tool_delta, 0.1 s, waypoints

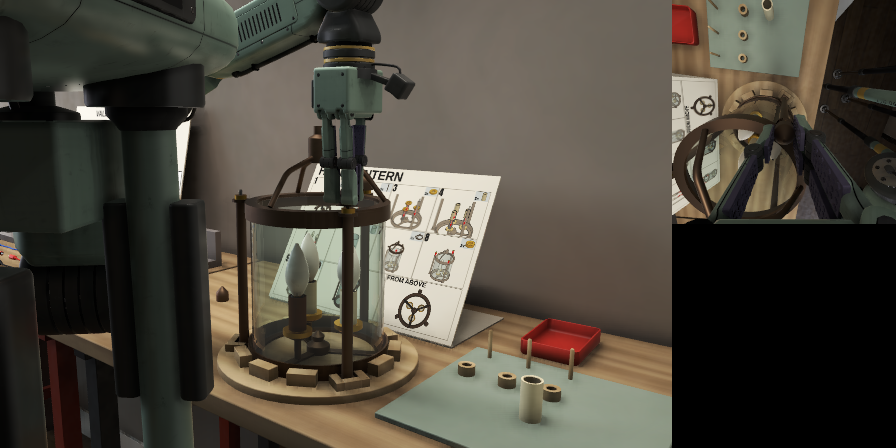R 16 91 773, 0 100 0, -54 0 -84, 23. Base. Camera 367, 0 18 98, 100 0 0

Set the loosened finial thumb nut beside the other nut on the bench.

R500501501500500417496 B500500500
